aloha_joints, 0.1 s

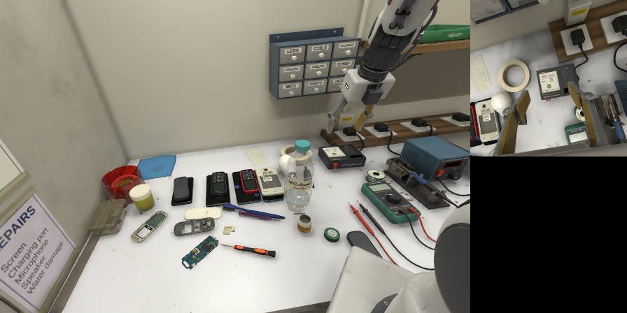R joints 67 26 111 17 23 -32, 271 -498 153, 24 -27 -93, -76 -65 -1, 79. Camera 145 178 457, 55 -64 -54, -79 -61 -8
[1.162, 0.453, 1.945, 0.299, 0.410, -0.557, 0.55]

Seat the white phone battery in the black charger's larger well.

[1.163, 0.443, 1.946, 0.294, 0.418, -0.552, 0.55]
